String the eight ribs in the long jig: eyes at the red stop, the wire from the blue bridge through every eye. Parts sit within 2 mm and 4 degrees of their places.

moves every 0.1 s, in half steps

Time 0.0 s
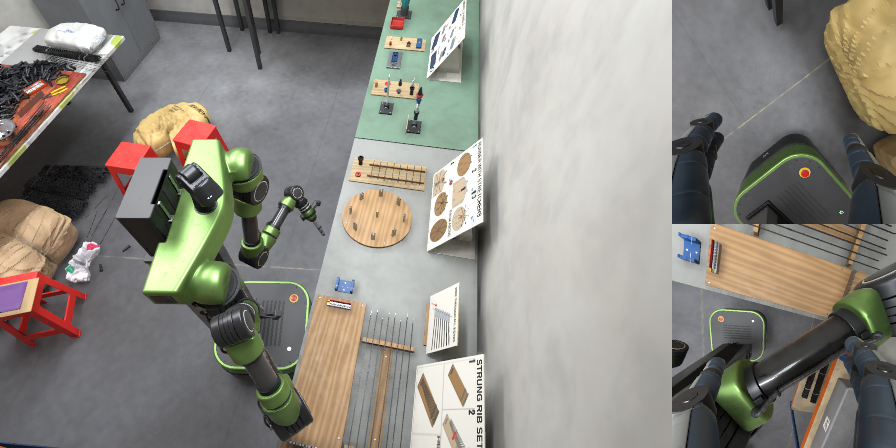C556 R443758332509599494514492401126t500425646i512574647m488574647e463777285 L460904519511599509568499427126t500575645i512426647m488426647e401860451

R497498501 L499500502
R497496501 L499498502
R497492501e502494501 L499492502e500492500
R497484503e502486501 L497484501e500484500
R497476503e502476501 L497476501e500474500
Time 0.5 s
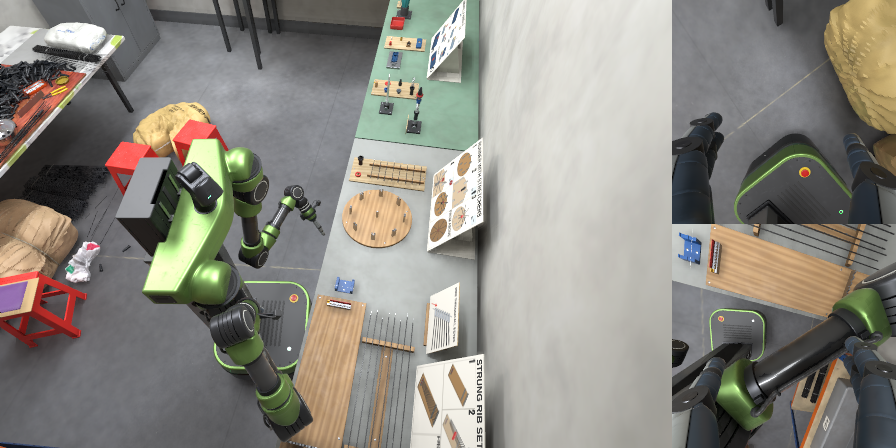C556 R443757332509599494514492401126t500425646i512574647m488574647e463776285 L460903519511599510568500427126t500575645i512426647m488426647e401859452

R497466503e502468501 L498468499e500466500
R497456501e502458501 L500458500e500458500
R499448502e502450501 L500450500e500452500
R499440502e502442501 L499442502e501448503
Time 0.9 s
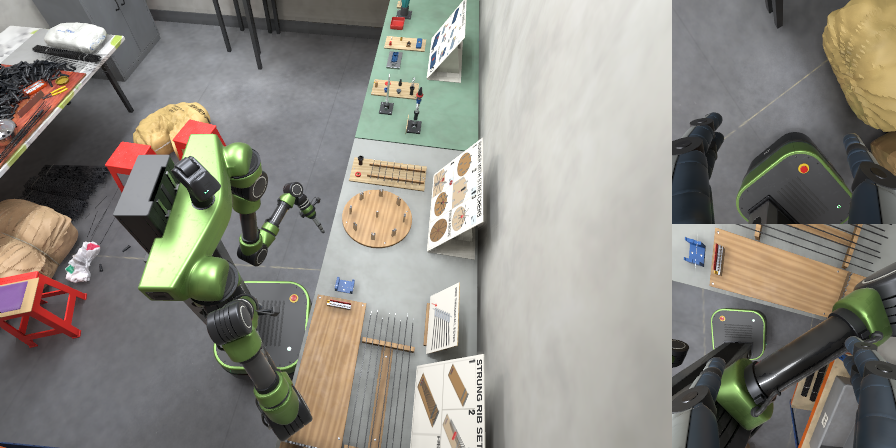C556 R443751332509599494514492401126t500425646i512574647m488574647e463770285 L460897519511599509568500427126t500575645i512426647m488426647e401852451

R497436503e502436501 L499436502e501446503
R497434503e500434500 L499434502e501446503
R497438503e500440500 L499440502e500446500
R497442501e500444500 L497444501e500446500
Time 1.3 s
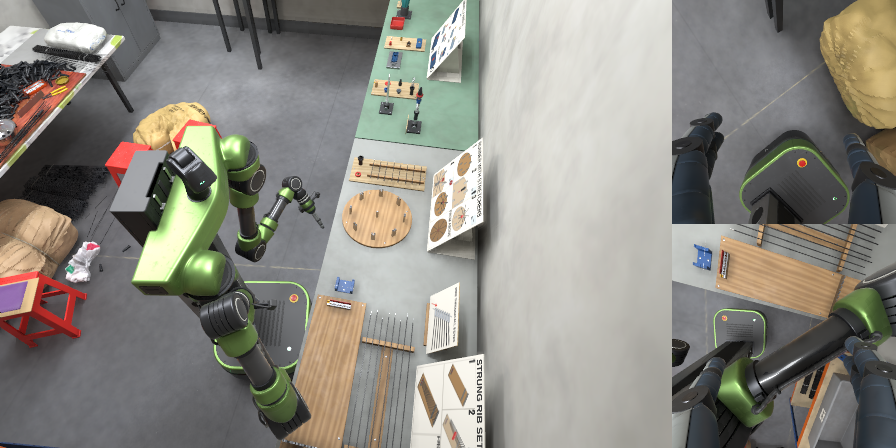C556 R443740332509599494514492401126t500425646i512574647m488574647e463759285 L460886519511599510568500427126t500575645i512426647m488426647e402844452

R497446501e500446500 L497448501e500446500
R497446501e500446500 L497446501e500446500
R497448501e502448501 L497448501e500446500
R497444503e502446501 L499446502e500446500
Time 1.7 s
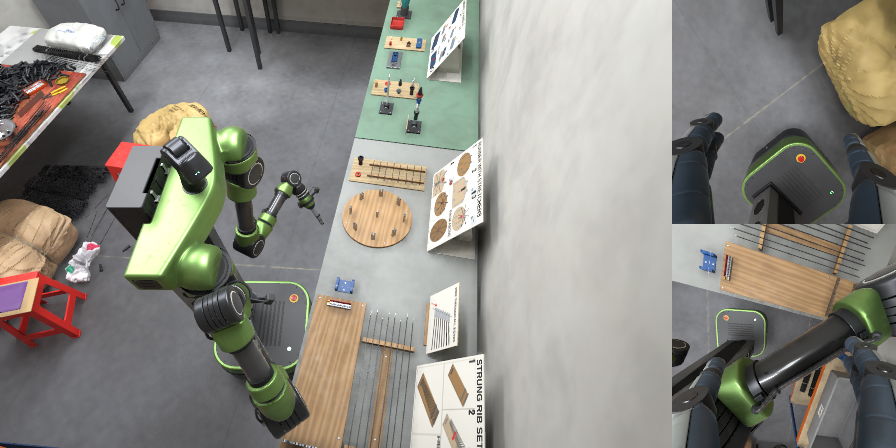C556 R443731332509599494514492401126t500425646i512574647m488574647e463750285 L460878519511599510568500427126t500575645i512426647m488426647e402835452

R497446503e502448501 L499448502e500446500
R497444503e502444501 L500446500e500446500
R499446502e502446501 L498446499e500446500
R499446502e502448501 L497446501e500446500
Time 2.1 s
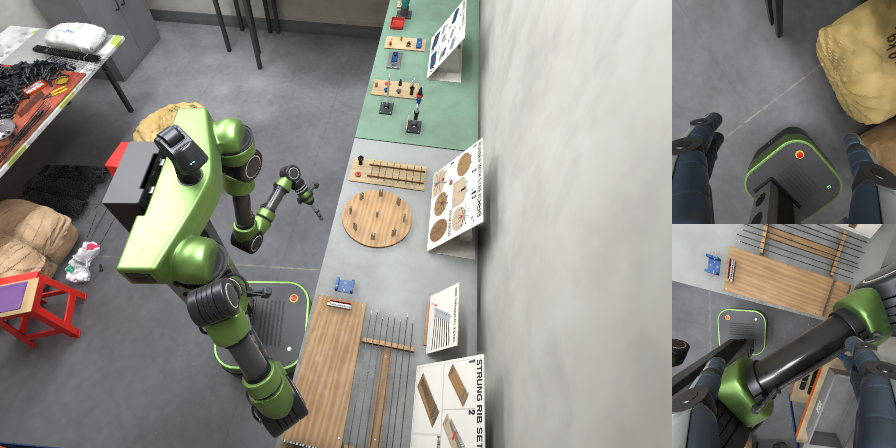C556 R443722332509599494514492401126t500425646i512574647m488574647e463741285 L460869519511599510568500427126t500575645i512426647m488426647e402826452

R497446501e502448501 L497448501e500446500
R497446503e500448500 L499448502e500446500
R497444503e500444500 L499446502e500446500
R497444503e500444500 L499444502e500446500
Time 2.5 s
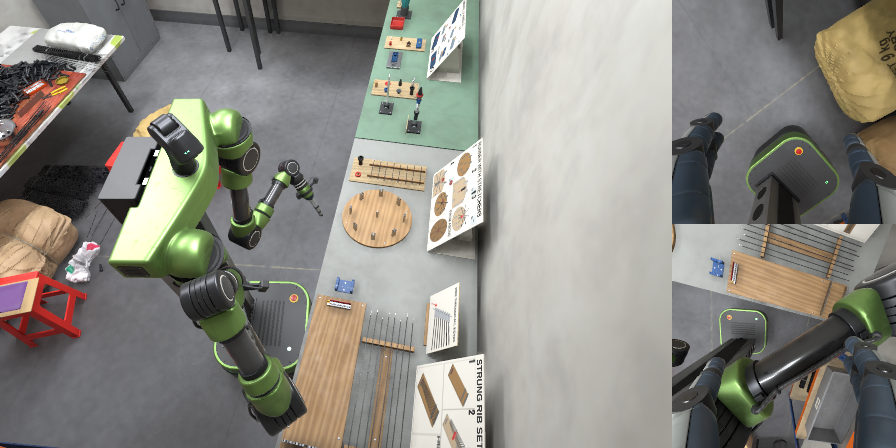C556 R443714332509599494514492401126t500425646i512574647m488574647e463733285 L460860519511599509568500427126t500575645i512426647m488426647e402817452

R497444501e500446500 L499446502e500446500
R497446501e500448500 L497448501e500446500
R497446501e502448501 L497448501e500446500
R497444503e502446501 L497446501e500446500
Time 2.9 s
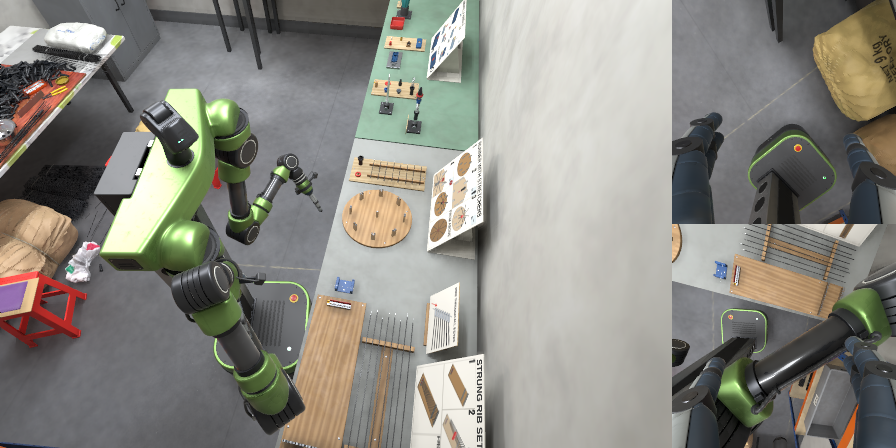C556 R443705332509599494514492401126t500425646i512574647m488574647e463724285 L460851519511599510568500427126t500575645i512426647m488426647e402808452

R497446503e502446501 L499446502e500446500
R497444503e502444501 L499444502e500446500
R497446503e502448501 L499446502e500446500
R497444503e502446501 L497446501e500446500
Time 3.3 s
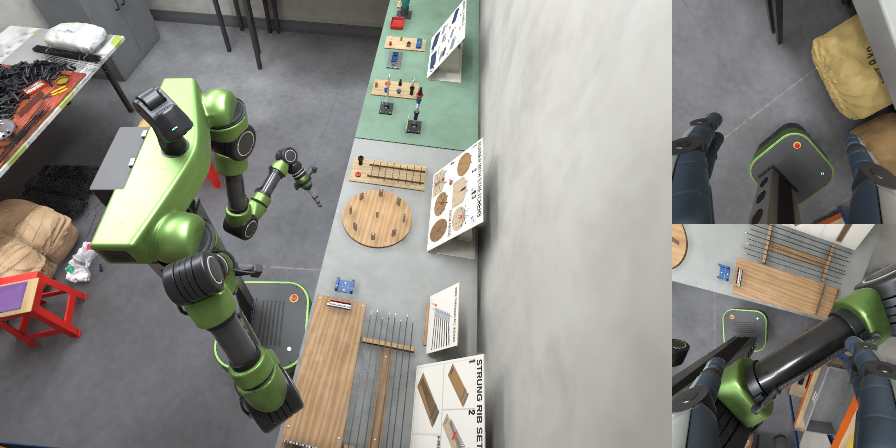C556 R443696332509599494514492401126t500425646i512574647m488574647e463715285 L460842519511599510568500427126t500575645i512426647m488426647e402799452

R497444503e502446501 L497446501e500446500
R497444501e500446500 L497446501e500446500
R497446501e500448500 L499446502e500446500
R497446501e500446500 L499446502e500446500
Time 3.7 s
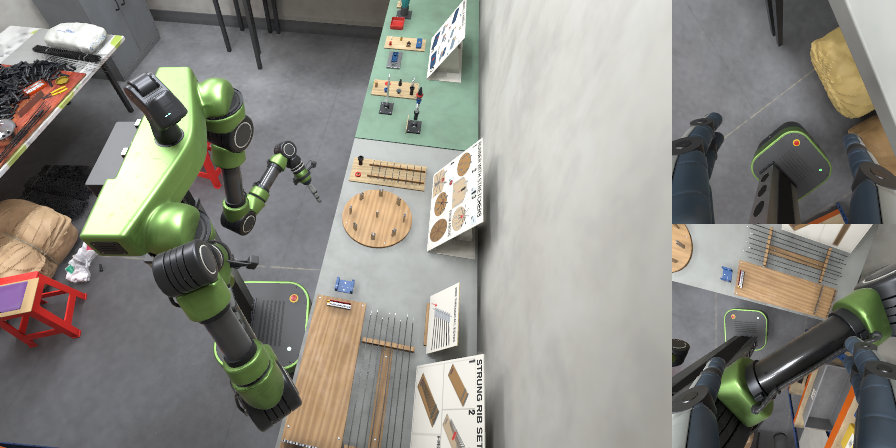C556 R443687332509599494514492401126t500425646i512574647m488574647e463706285 L460833519511599510568500427126t500575645i512426647m488426647e402790452

R497446503e502446501 L499446502e500446500
R497446503e502446501 L497448501e500446500
R497446503e502446501 L497448501e500446500
R497446503e502446501 L497448501e500446500
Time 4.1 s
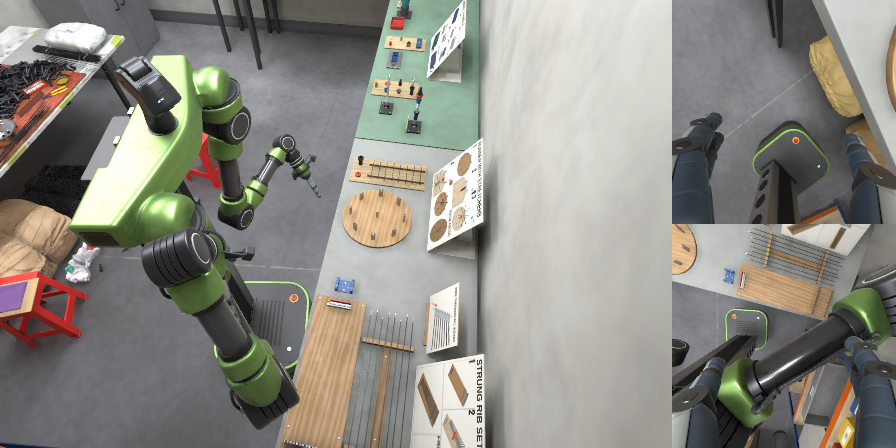C556 R443678332509599494514492401126t500425646i512574647m488574647e463697285 L460825519511599509568500427126t500575645i512426647m488426647e402782452

R497446503e502446501 L497446501e500446500
R497448503e502450501 L497450501e500446500
R497454503e501456503 L499456502e500446500
R497462503e499466502 L499466502e500452500
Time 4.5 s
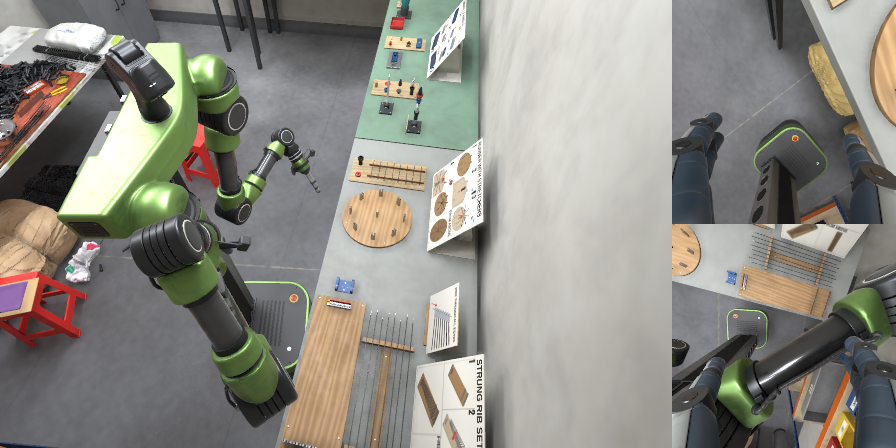C556 R443670332509599494514492401126t500425646i512574647m488574647e463689285 L460816519511599509568500427126t500575645i512426647m488426647e402773452

R497472501 L499474502e500464500
L497484501
hold
R497496503 L497496501
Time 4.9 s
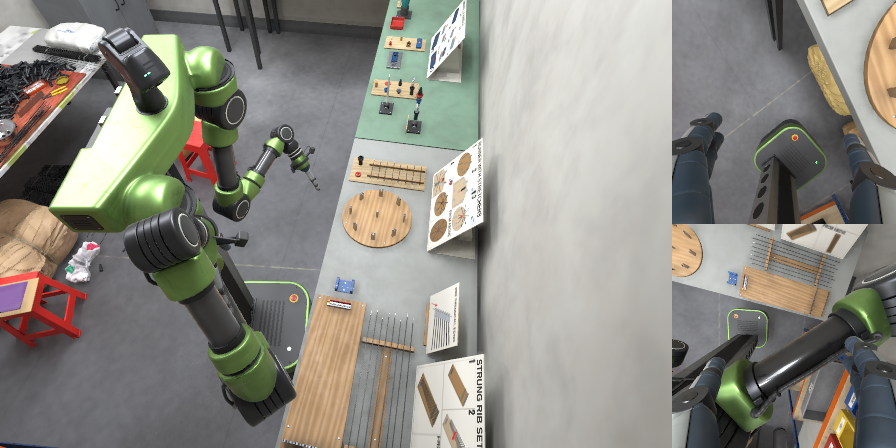C556 R443667331509599494514492401126t500425646i512574647m488574647e463686285 L460813519511599510568500427126t500575645i512426647m488426647e401768451

hold
hold
hold
R497498510504498501500t500507500i500493500m500493500 L506492508503502499500t500492500i500508500m500508500
R495498515509496505500t500512500i500488500m500488500 L518484516507506498500t500488500i500512500m500512500
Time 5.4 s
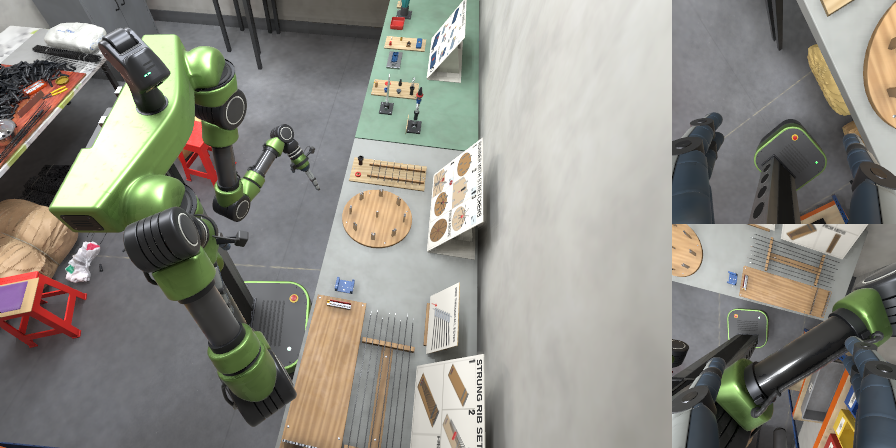C556 R443667332508599494514493401126t500426646i512572647m488572647e463686285 L460813519511599510568500427126t500574646i512428647m488428647e401768452

R492498527518492510500t500511500i500489500m500489500 L540468527516512495500t500488500i500512500m500512500
R490498539527490515500t500511499i500490499m500490499 L560456536525518493500t500489500i500511500m500511500
R487496548534488517500t500511500i500489500m500489500 L576448531530526491500t500489500i500511500m500511500
R484492551540486521500t500511500i500489500m500489500 L584450520532532493500t500489500i500511500m500511500
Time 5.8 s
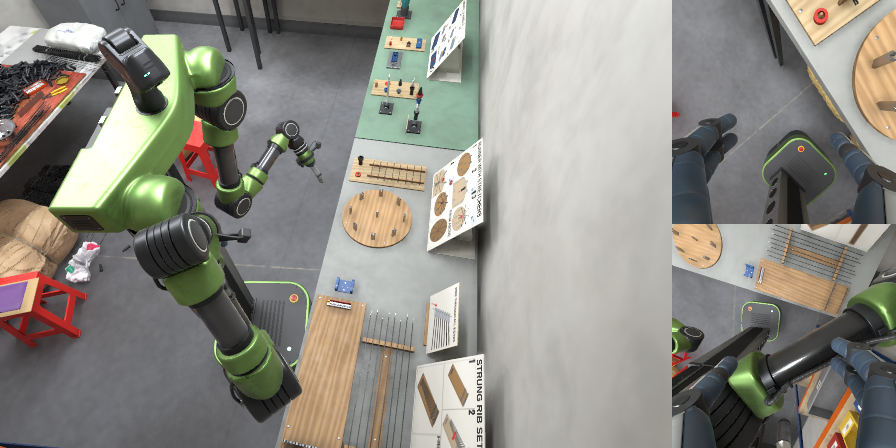C556 R442667337502600507519507402099t500441646i512557647m488557647e465690287 L469807524515597520561507421098t500558646i512443647m488443647e402769457

R481486553541484522500t500512500i500488500m500488500 L580464500529538495500t500489500i500511500m500511500
R480482550543484524500t500511500i500489500m500489500 L571476483528540498500t500489500i500511500m500511500
R481478546543484524500t500511500i500489500m500489500 L563488467525544500500t500489500i500511500m500511500
R480474542542484526500t500512500i500488500m500488500 L558494457523544501500t500489500i500511500m500511500
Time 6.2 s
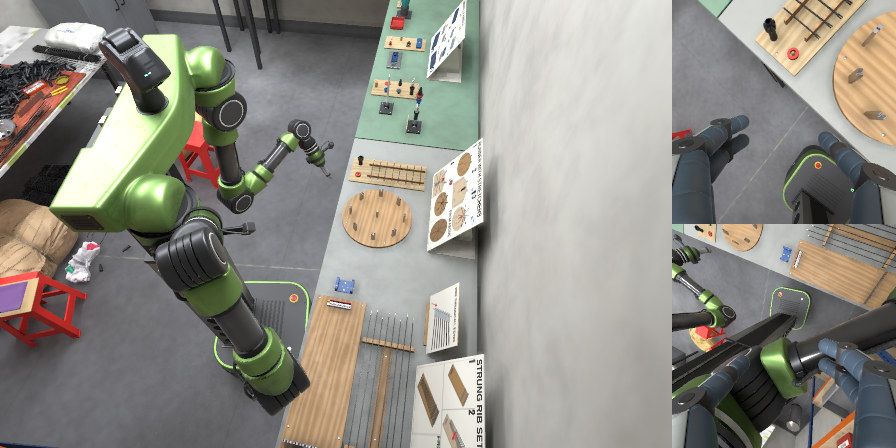C556 R439664346488595530525532409072t500455646i512544647m488544647e468698291 L482802522522592532543520412072t500545646i512456647m488456647e402770462

R482470538542484526500t500512500i500488500m500488500 L555498452521546500500t500489500i500512500m500512500
R482466536540484527500t500512500i500488500m500488500 L550500449520544502500t500488500i500512500m500512500
R483462532540484527500t500512500i500488500m500488500 L549502446520546502500t500488500i500512500m500512500
R485458529540484527500t500512500i500488500m500488500 L545502443520546502500t500487500i500513500m500513500
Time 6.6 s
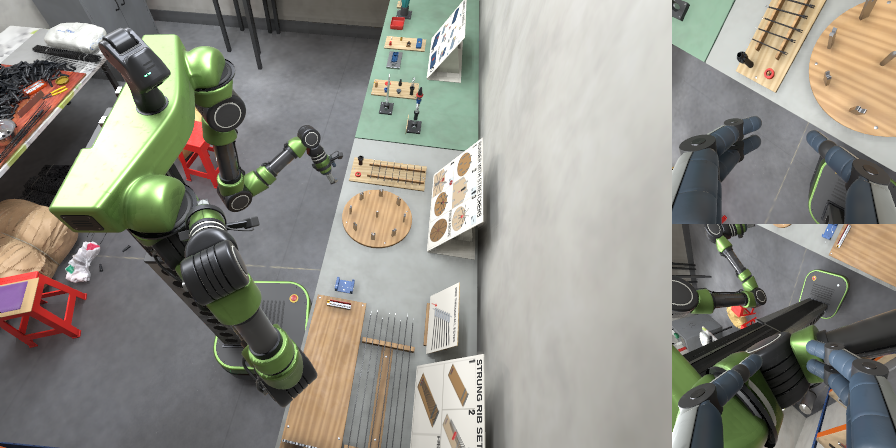C556 R436659352471582549526556421045t500469646i512531647m488531647e470706296 L491802514530588536519532407045t500532646i512469647m488469647e401770465

R488456524542486528500t500513500i500487500m500487500 L545502439521546500500t500487500i500513500m500513500
R490454520541486530500t500513500i500487500m500487500 L541500436519546500500t500487500i500513500m500513500
R493452515541486530500t500504499i500497499m500497499 L538500432519546500500t500496499i500503499m500503499
R495450509538486531500t500515494i500488496m500488496 L536500432519546500500t500485494i500512496m500512496
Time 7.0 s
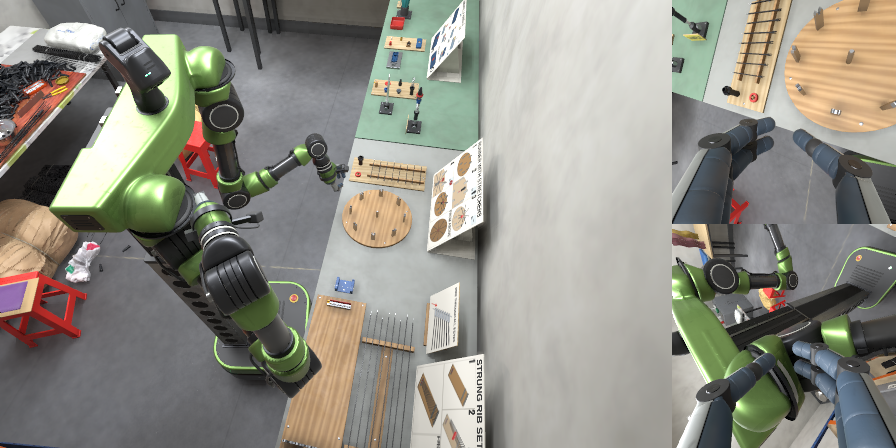C556 R434651356454563562521576439017t500483646i512517647m488517647e472714302 L498802503539584538495543410018t500518646i512483647m488483647e400770468

R501448504538486531500t500503499i500497499m500497499 L533500431519546500500t500496499i500503499m500503499
R502448501538486531500t500514495i500489497m500489497 L531500428520546498500t500486495i500511497m500511497
R507448498538486531500t500497503i500501502m500501502 L528500425520546498500t500503503i500499502m500499502
R510448495538486533500t500503499i500497499m500497499 L524500424518546497500t500497499i500503499m500503499
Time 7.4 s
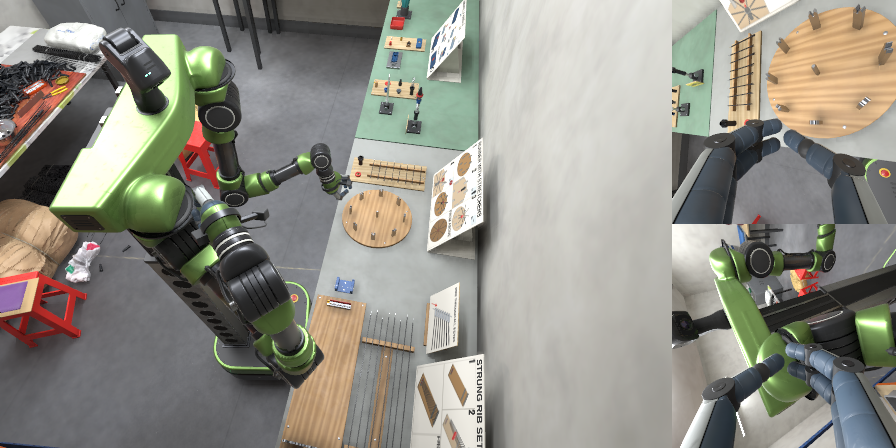C556 R435642356440539570511590458000t500493642i512510645m488510645e472722307 L504802491549579536473553420000t500508642i512490645m488490645e400770470

R514448490536486532500t500511495i500490496m500490496 L520498423518546497500t500489495i500510496m500510496
R519450485535486534500t500496502i500501501m500501501 L518498422518546497500t500504502i500499501m500499501
R524450483535486534500 L517498419520548498500
R529452480535486534500 L514498416518548497500
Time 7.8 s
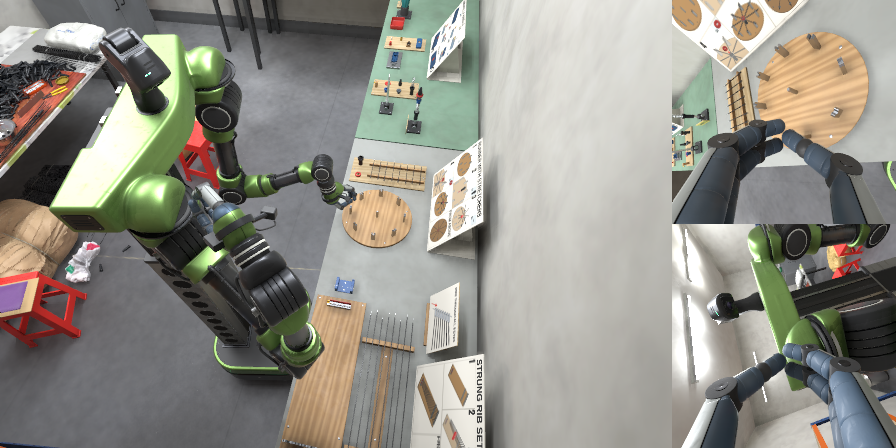C556 R438633353429512570496597478001t500491644i512509645m488509645e472729314 L508802478559575530454562436001t500509644i512491645m488491645e400770473

R534454477535488534500 L510498415518548495500
R539458475535488536500 L506496414518546495500t500501500
R543462472535488536500 L502496415518546495500
R548464469534486538500 L498496413518546495500
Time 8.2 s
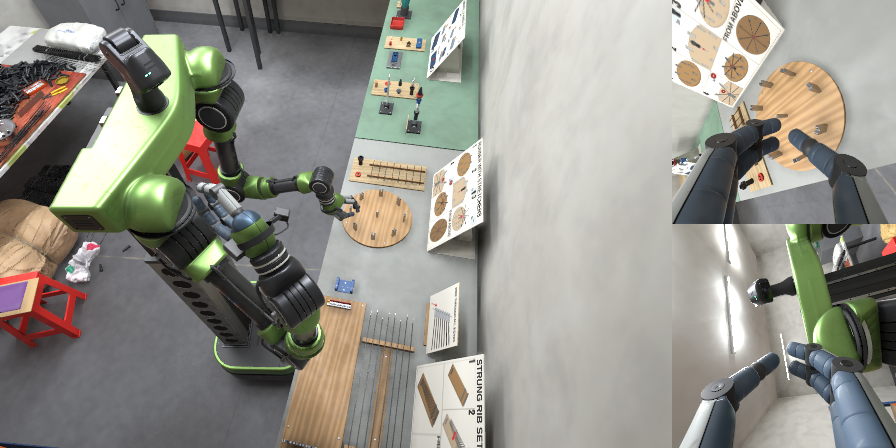C556 R444625349425484564477597497008t500486646i512512646m488512646e470736320 L510801464567571521441569457008t500513645i512488646m488488646e400770475

R552468468534486538500 L494496412516546495500
R558472468532488537500 L492496412516546495500
R560478469530488537500 L489496415516546495500
R560484469529490534500 L486496420516544495500
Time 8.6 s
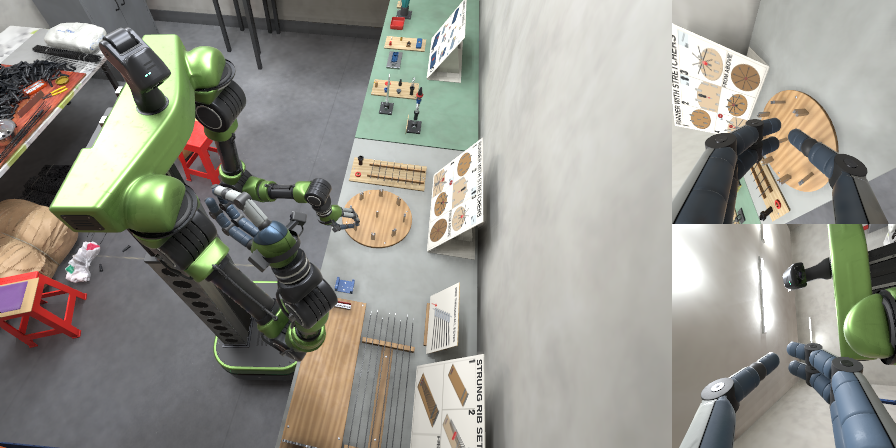C556 R454620343427457553457589512008t500486646i512512646m488512646e468742327 L509801449574567510435574481008t500513645i512488646m488488646e401771477

R555490473526490531500 L484496430513538493500
R547492479521492526500 L485496443510530495500
R532494485515494519500 L487498460508522496500
R521496492508496513500 L491498474505514497500
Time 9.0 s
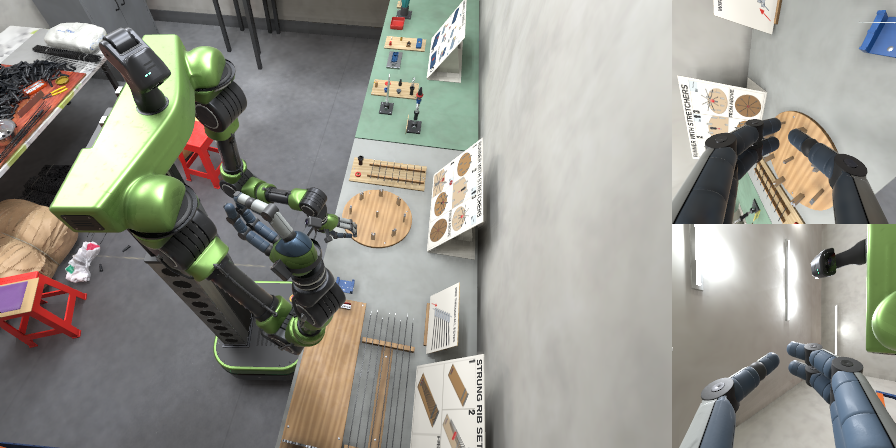C556 R463618338432440543443579521008t500486646i512512646m488512646e466747331 L507800438576565500435576499008t500513645i512488646m488488646e402771479

R509498497 L495498488503508499500
L497498495
hold
hold
hold
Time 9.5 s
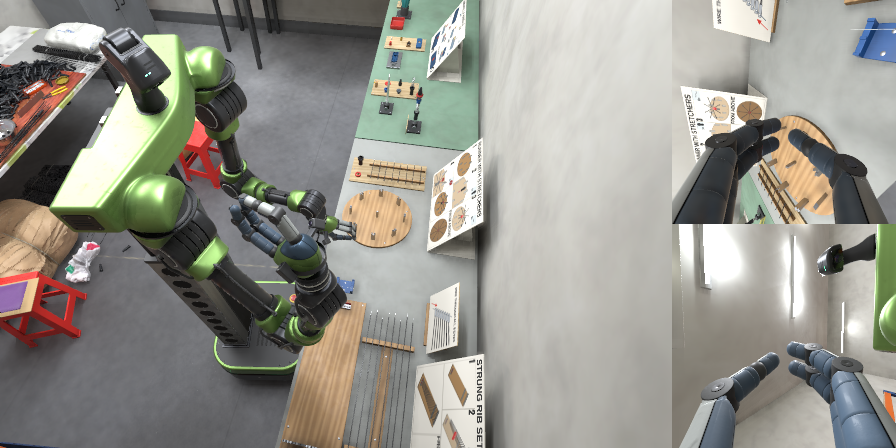C556 R464618337434437541440577521008t500486646i512512646m488512646e465747332 L507800436577564498436577502008t500513645i512488646m488488646e402771479

L497500501
hold
R494498505 L495500503
hold
R494498505
R494498505
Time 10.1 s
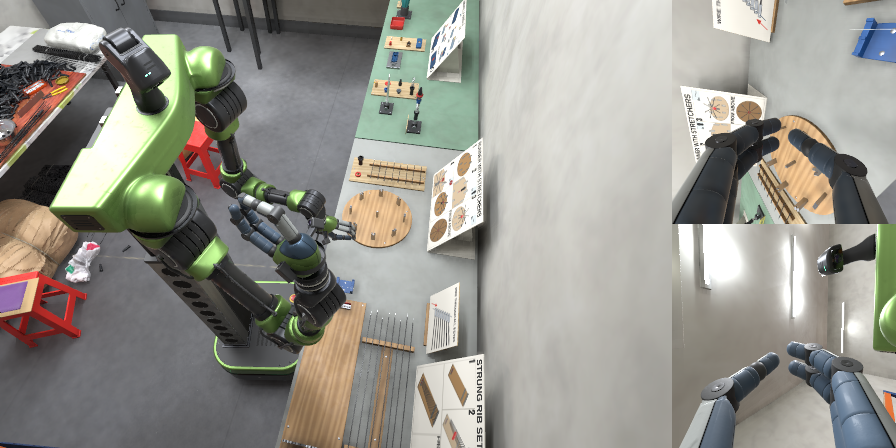C556 R464618337434437541440577521008t500486646i512512646m488512646e465747332 L506800436577564498436577502008t500513645i512488646m488488646e402770479

hold
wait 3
R499500502501500503500
R509502499505498506500
R520508496507496511500
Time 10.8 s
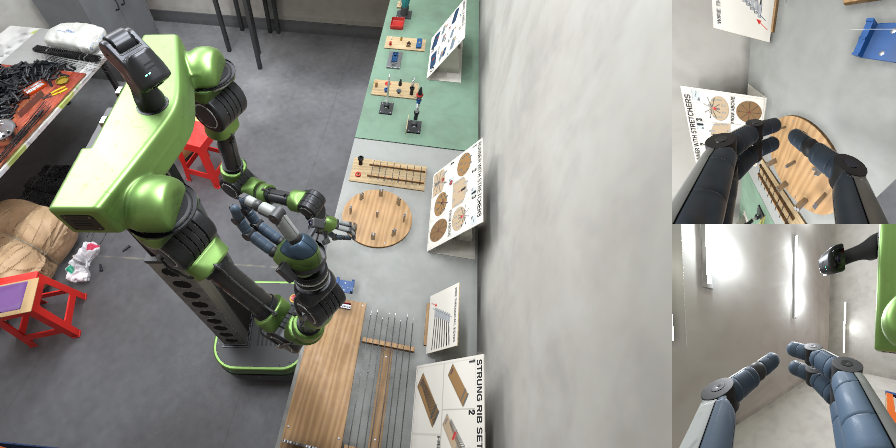C556 R465618337435436540439576522008t500486646i512512646m488512646e465748332 L506800436577564498436577502008t500513645i512488646m488488646e402770479

R533512494512494516500
R547520492516492524500
R561528488519490531500
R573540488523486539500
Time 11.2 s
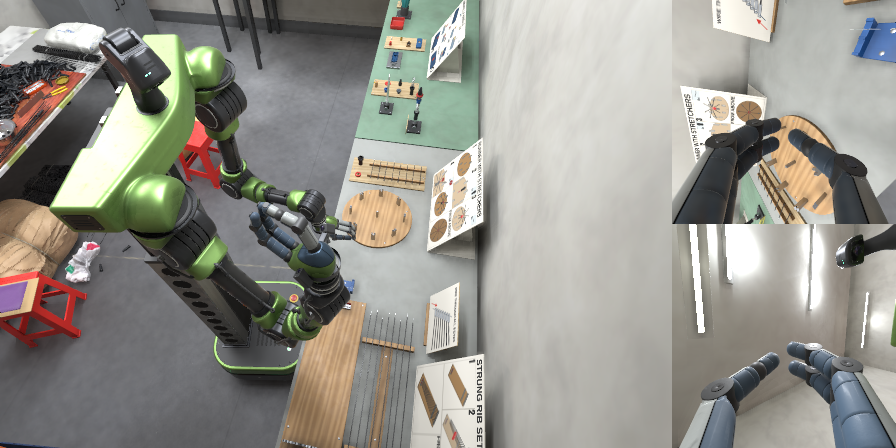C556 R473621335443424531428564525008t500486646i512512646m488512646e461752337 L506800436577564498436577502008t500513645i512488646m488488646e402770479

R586552487526484544500
R597568491528484551500
R607584494531482556500
R613604500531482562500
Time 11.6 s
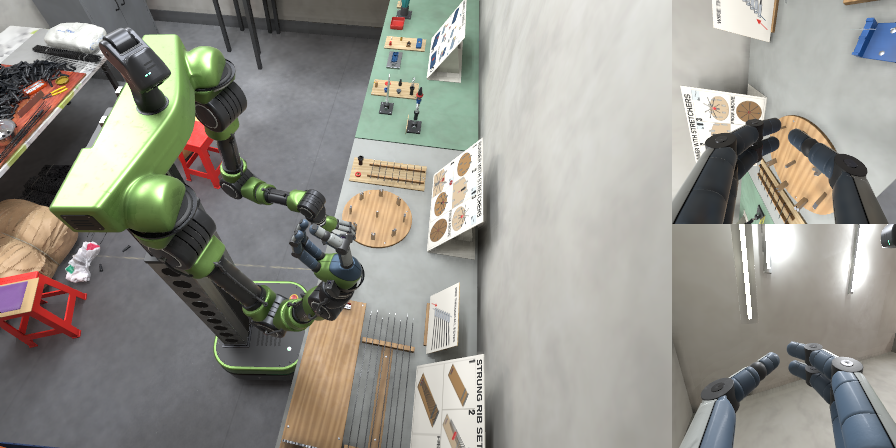C556 R491632332465407512411537526008t500486646i512512646m488512646e450761346 L506800436577564498436577502008t500513645i512488646m488488646e402770479

R618624506533480567500
R617648514532480571500
R612670525533480575500
R602692536531480579500
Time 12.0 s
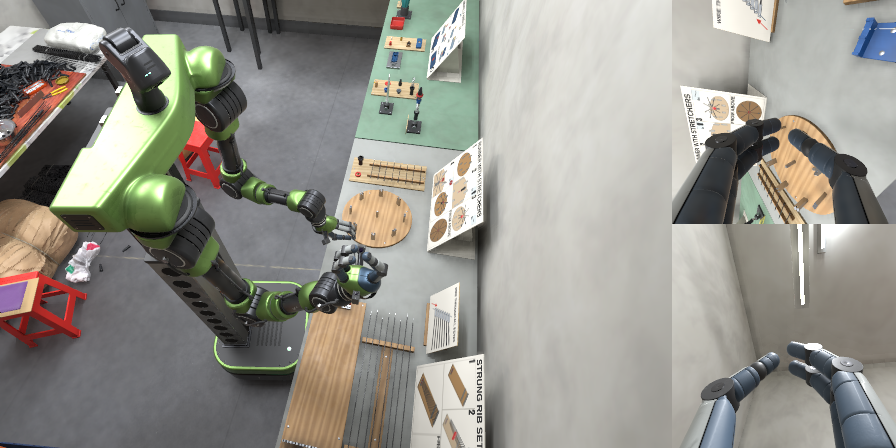C556 R511657334505401491402494518008t500486646i512512646m488512646e432768356 L506800436577564498436577502008t500513645i512488646m488488646e402770479

R588712547530482583500
R570730556529482587500
R552750561527484593500
R539776561527486601500
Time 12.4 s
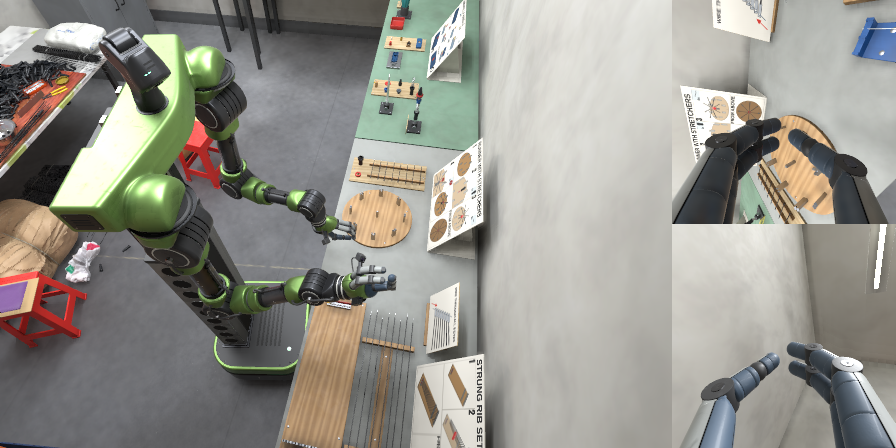C556 R525695342553418478416445503008t500486646i512512646m488512646e407771363 L506800436577564498436577502008t500513645i512488646m488488646e402770479

R529788555524490608500
R519782546520492609500
R508762540517494606500
R492740537512494600500
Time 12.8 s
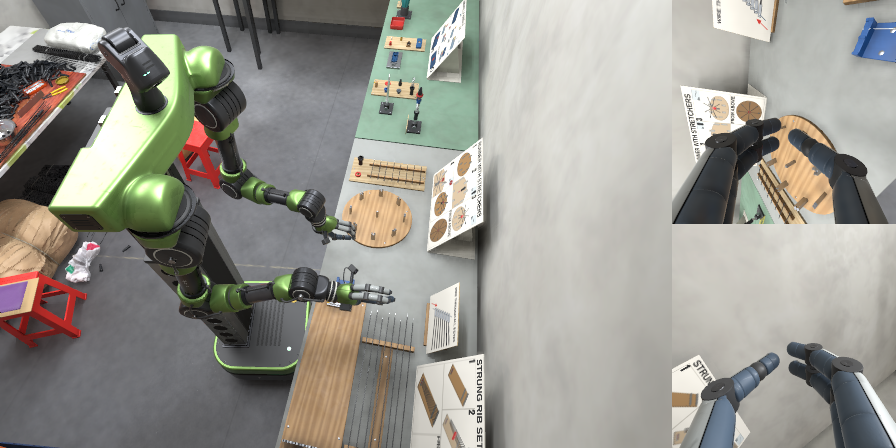C556 R529742349590466473462408491008t500486646i512512646m488512646e390769363 L506800436577564498436577502008t500513645i512488646m488488646e402771479

R473722538510494595500
R454704540508492588500
R437686539507492584500
R425666537504492579500
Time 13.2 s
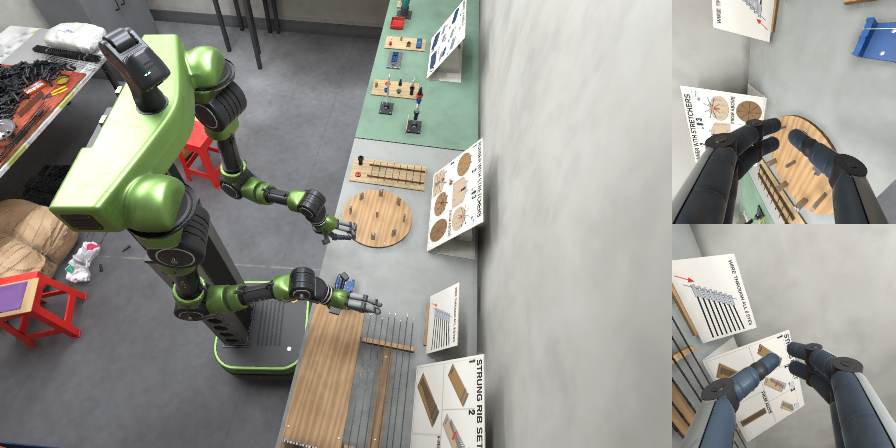C556 R522777356596514477511402486008t500486646i512512646m488512646e386768361 L506800436577564498436577502008t500513645i512488646m488488646e402771479

R418644535504492573500
R416624532502492566500
R418604528503492558500
R426584523501492549500
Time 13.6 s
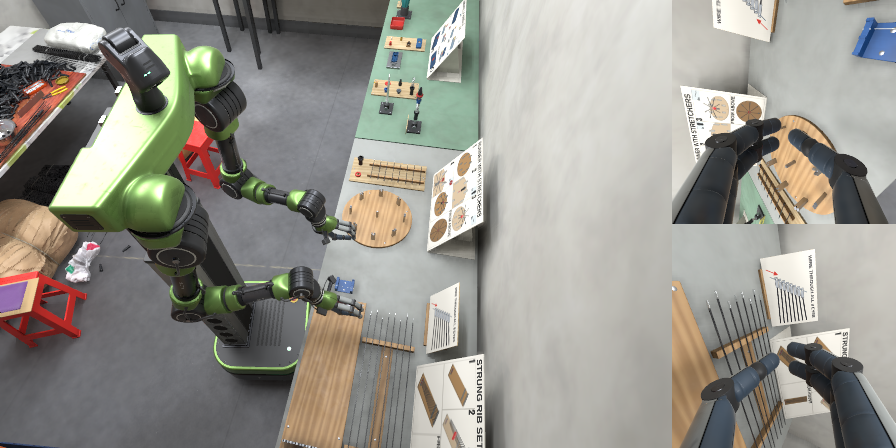C556 R509799361586548481546413486008t500486646i512512646m488512646e384768360 L506800436577564498436577502008t500513645i512488646m488488646e402771479

R434564517502492540500
R447548515500494532500
R461532511501496523500
R477518507
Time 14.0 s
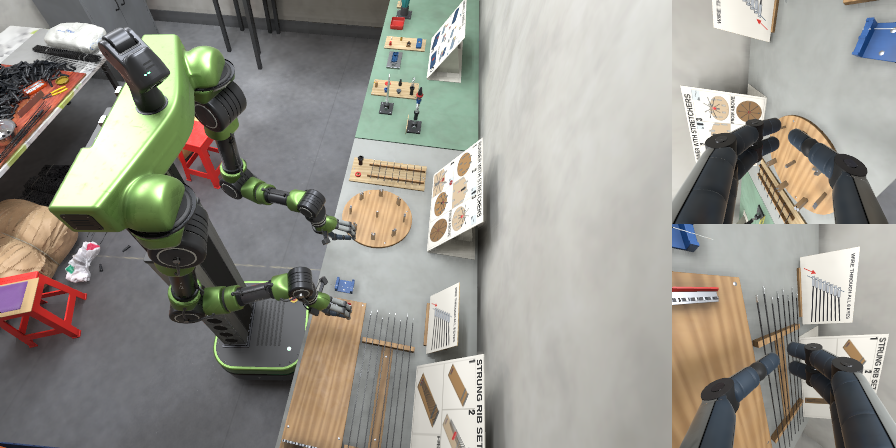C556 R500807364576563485561422487008t500486646i512512646m488512646e383767359 L506800436577564498436577502008t500513645i512488646m488488646e402771479

R489508503
hold
R498500499499500502500
hold
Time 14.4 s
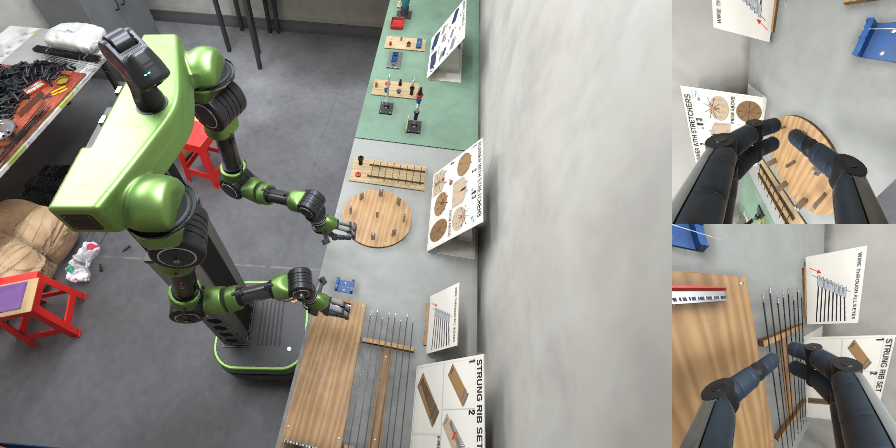C556 R499808364575564485563423487008t500486646i512512646m488512646e383767359 L506800436577564498436577502008t500513645i512488646m488488646e402771479

hold
hold
B500494500
B499483500
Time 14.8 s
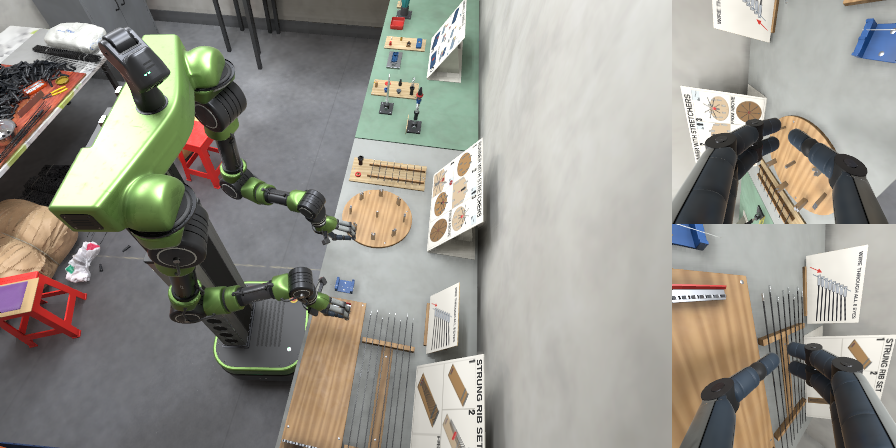C556 R499808363575564484563424488008t500486646i512512646m488512646e383767358 L506800436577564498436577501008t500513645i512488646m488488646e402771478

B498469500
B498456501
B498446501
B497441501
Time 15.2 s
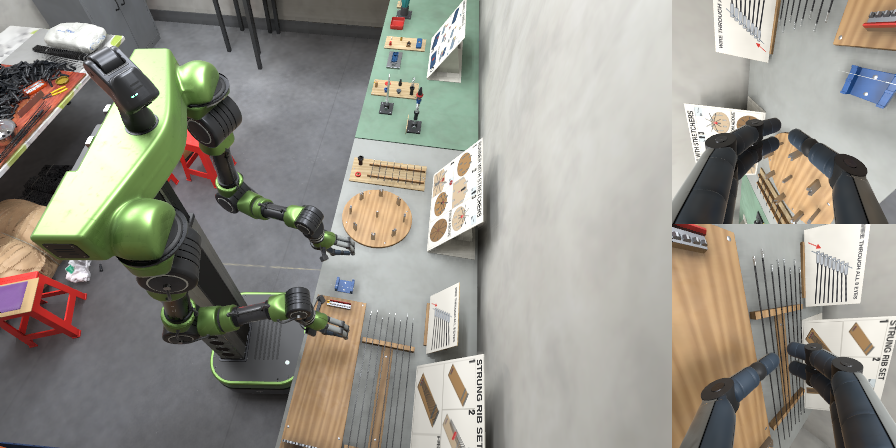C556 R498808344575564485563424487008t500486646i512512646m488512646e382767342 L505800417577564498436577502008t500513645i512488646m488488646e401771462

B497440500
B497442500
B497449500
B498459501
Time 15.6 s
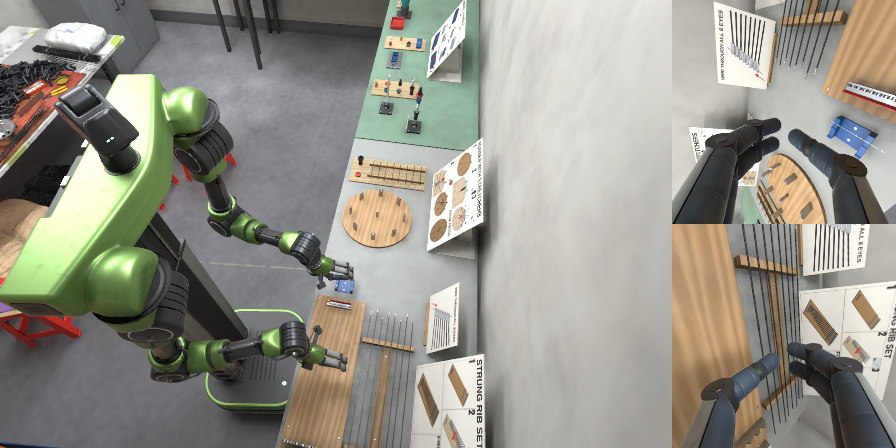C556 R496808320575565485563424487008t500486646i512512646m488512646e381767318 L503800393577564499436577502008t500513645i512488646m488488646e399771439

B499472500
B499486500
hold
hold
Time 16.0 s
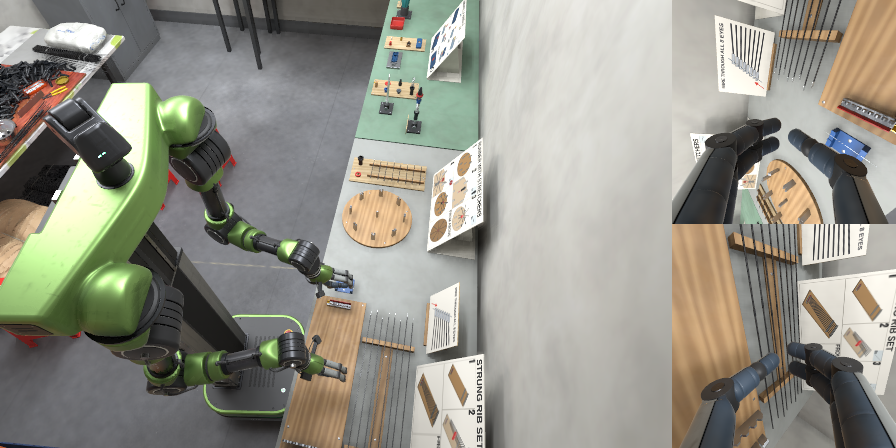C556 R496808316575564485563424488008t500486646i512512646m488512646e380768310 L502800388577564498436577501008t500513645i512488646m488488646e398770431

hold
hold
hold
hold
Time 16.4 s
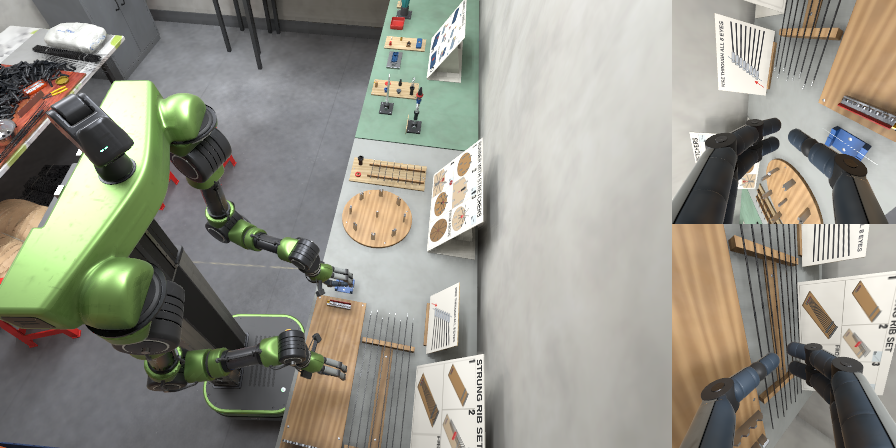C556 R496808316575564485563424488008t500486646i512512646m488512646e380767311 L502800389577564498436577501008t500513645i512488646m488488646e398771431

hold
hold
hold
R503508499500500506500 L501510504497498503500
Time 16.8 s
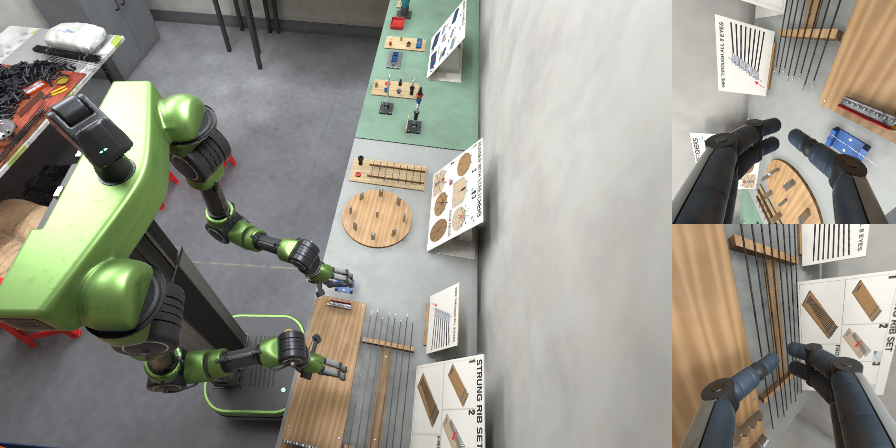C556 R496808316575564485563424488008t500486646i512512646m488512646e380767311 L502800389577564498436577501008t500513645i512488646m488488646e398771431

R506520494502500513500 L502522507493496508500
R515538486505502523500 L507540511488494517500
R521554481507502532500 L510554516486492525500
R528564479509502538500 L510566520482492530500
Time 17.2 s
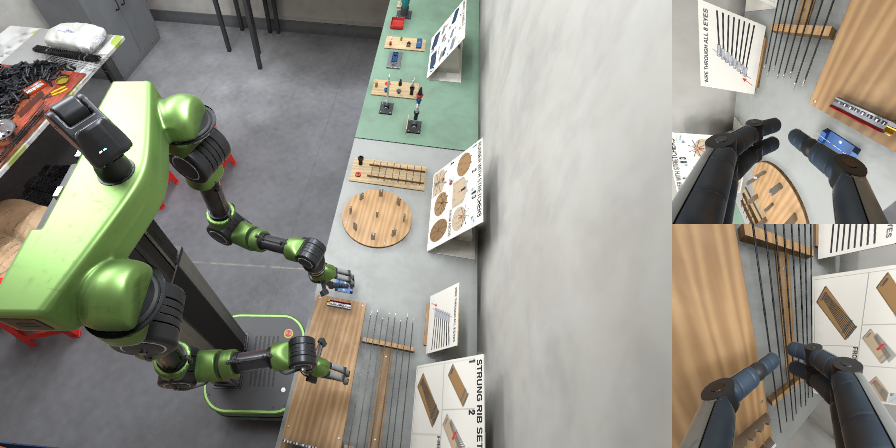C556 R498815314566574486573433485008t500486646i512512646m488512646e387769313 L503807390570571497429570494008t500513645i512488646m488488646e400771429

R529570480508502540500 L512570523481490532500
R531572481507502536500 L510566520482492530500
R533570483504502527500 L509556518483492526500
R527556488 L505542512488494519500
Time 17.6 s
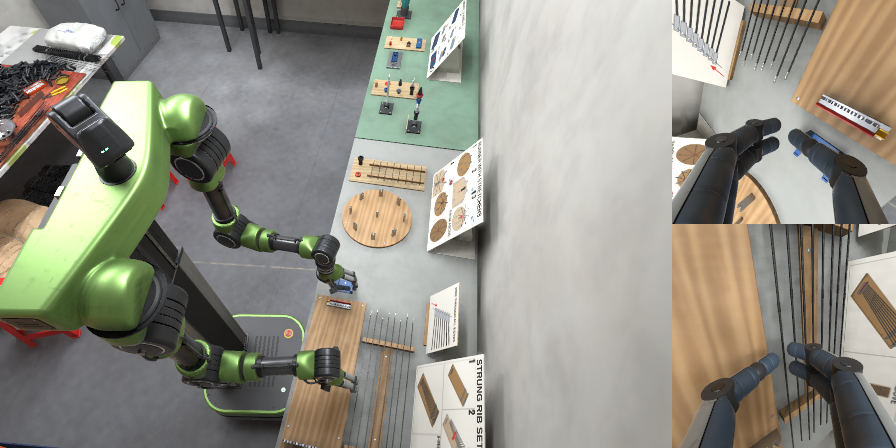C556 R503827311550586489584448482008t500486646i512512646m488512646e402771314 L505818393558581492419556484008t500513645i512488646m488488646e405771426

R517540493 L501528509492496512500
R508522496501500503500 L499514504496498507500
R503508499
hold
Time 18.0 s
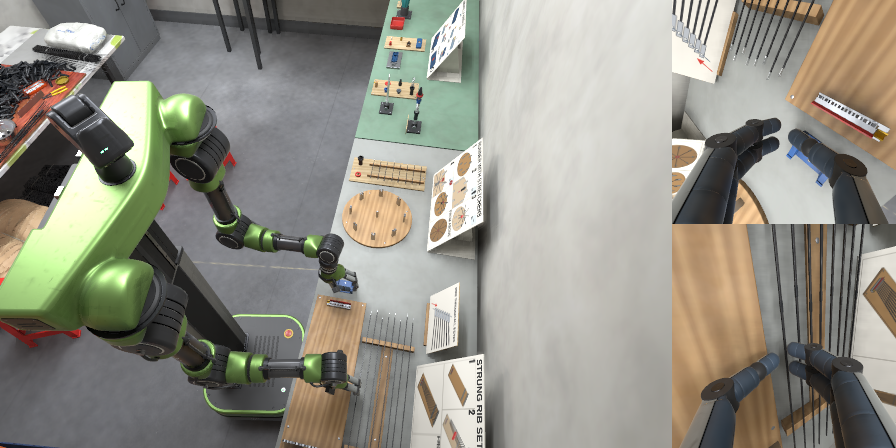C556 R505831310549587489585450482008t500486646i512512646m488512646e406771314 L505821394554584491417552482008t500513645i512488646m488488646e407771425

hold
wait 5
R501500498
L500498500
hold
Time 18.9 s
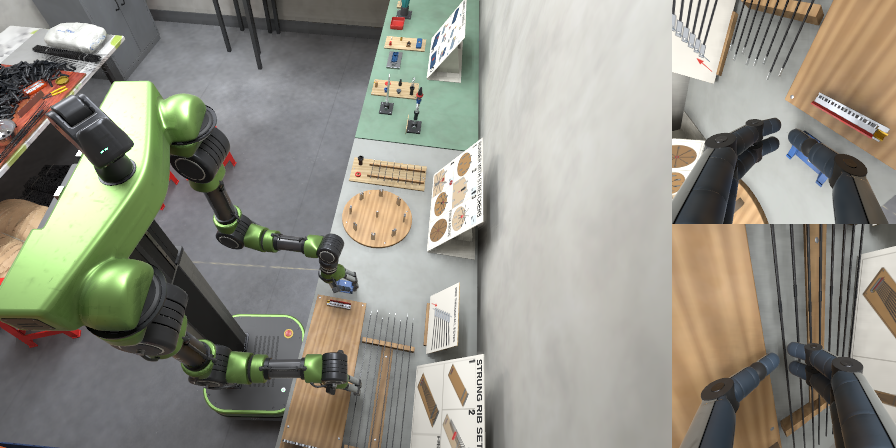C556 R505831310549587490585450482008t500486646i512512646m488512646e407771314 L506821394554584491416552482008t500513645i512488646m488488646e407771425

R498498499
hold
hold
R505514497
R513528493
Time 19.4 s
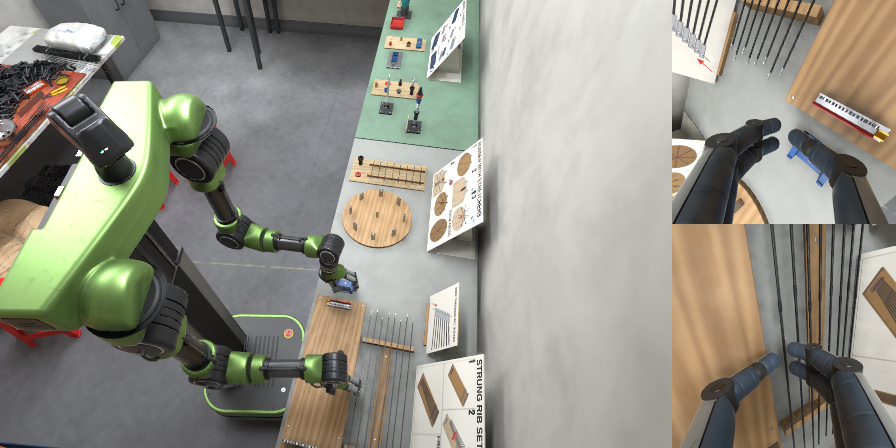C556 R505831310549587490585450482008t500486646i512512646m488512646e407771314 L506821394554584491416552482008t500513645i512488646m488488646e407771425

R519536493
R516532495
R511520497
hold
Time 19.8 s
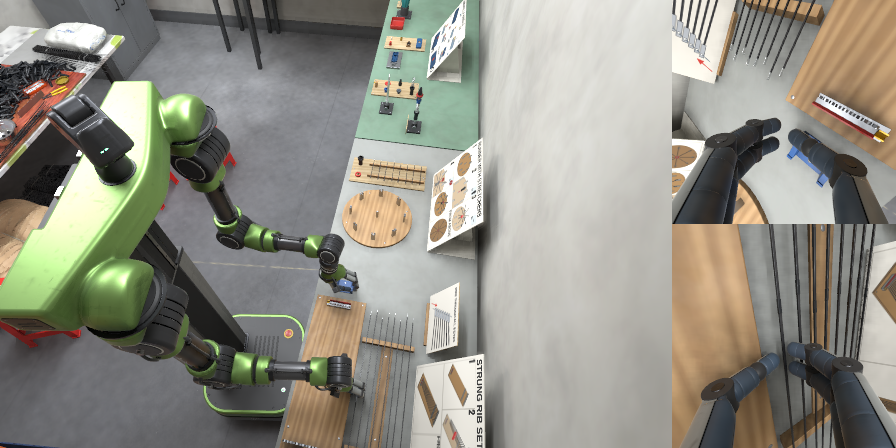C556 R508837309549587490585450482008t500486646i512512646m488512646e410771314 L506821394554584491416552482008t500513645i512488646m488488646e407771425

hold
hold
Rt500505500i500497500m500497500
Ri500496500m500496500
